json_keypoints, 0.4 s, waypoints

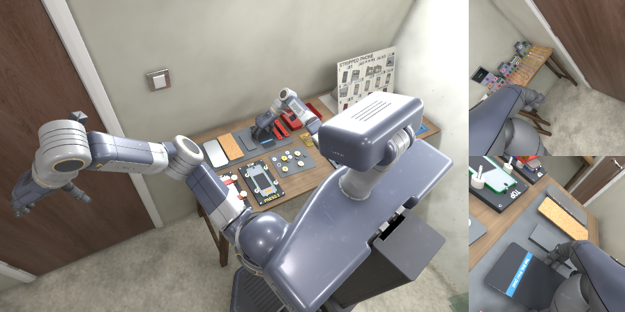R 581 -308 880, 0 0 -100, 21 98 0, 68, tips 15 6 124, 24 89 125, 6 90 125, -10 40 63, -21 40 56. L 423 527 1367, 0 0 -100, -59 -80 0, 96, tips 15 12 123, 21 -106 124, 4 -106 125, -13 -107 122, -28 -104 102. Base. Camera -26 409 1919, 45 -39 -80, -62 -79 4
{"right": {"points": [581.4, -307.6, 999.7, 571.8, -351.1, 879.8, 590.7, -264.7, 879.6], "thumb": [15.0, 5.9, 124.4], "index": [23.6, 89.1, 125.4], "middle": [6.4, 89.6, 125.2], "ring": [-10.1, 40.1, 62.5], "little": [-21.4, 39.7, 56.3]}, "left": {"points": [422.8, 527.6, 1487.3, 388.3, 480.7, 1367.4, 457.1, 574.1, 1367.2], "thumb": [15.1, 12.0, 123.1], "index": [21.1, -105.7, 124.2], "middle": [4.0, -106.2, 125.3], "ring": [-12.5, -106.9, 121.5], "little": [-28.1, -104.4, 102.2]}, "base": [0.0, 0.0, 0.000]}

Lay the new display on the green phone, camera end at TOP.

{"right": {"points": [580.4, -306.9, 1009.5, 572.3, -343.3, 889.7, 588.0, -271.6, 889.3], "thumb": [15.2, 10.8, 124.4], "index": [23.1, 85.5, 125.4], "middle": [6.4, 85.6, 125.2], "ring": [-10.0, 41.0, 59.5], "little": [-21.4, 40.1, 54.7]}, "left": {"points": [422.9, 527.3, 1487.4, 388.4, 480.5, 1367.5, 457.3, 573.8, 1367.3]}}
